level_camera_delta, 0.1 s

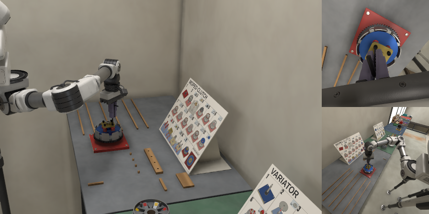R -195 752 1626, 0 100 0, -55 0 -83, 4. Base. Camera 903, 1 40 92, 100 -3 0

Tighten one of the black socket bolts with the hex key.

R500501501500440500496 B500500500
